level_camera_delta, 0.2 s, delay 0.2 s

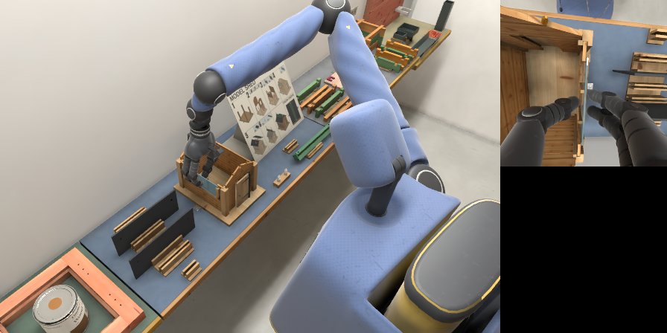R -144 928 885, -5 100 -6, -62 -8 -78, 14, tips 0 -19 176, 15 17 178, -15 17 178. Base. Camera 1066, 1 70 71, 100 -2 0

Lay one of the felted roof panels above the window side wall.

R499478499500499500501t500499500i500501500m500501500 B500500500
